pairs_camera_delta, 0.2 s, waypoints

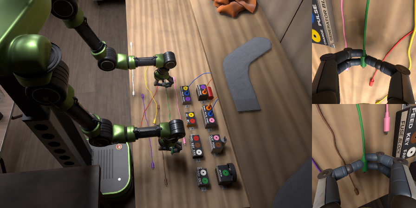R 89 250 1343, 27 55 79, 96 -16 -22, 3, tips 0 -9 123, 12 10 130, -12 12 131. L 61 -114 1594, 24 53 81, -97 20 16, 3, tips 0 10 124, 12 -10 130, -12 -12 130. Base. Camera 1284, 0 -57 -82

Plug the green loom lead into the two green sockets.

R: position x=+11 y=-6 z=-58 rotation rx=+7.8 ry=+14.7 rz=+0.6 grip=-3 thumb thumb_x=+0 thumb_y=+19 thumb_z=-15 index index_x=+0 index_y=-20 index_z=-14 middle middle_x=+0 middle_y=-23 middle_z=-16 | L: position x=+11 y=+1 z=-60 rotation rx=-7.4 ry=+8.9 rz=-9.2 grip=-3 thumb thumb_x=+0 thumb_y=-20 thumb_z=-15 index index_x=+0 index_y=+20 index_z=-14 middle middle_x=+0 middle_y=+21 middle_z=-14 | base forward=+0 left=+0 turn_left=+0.0
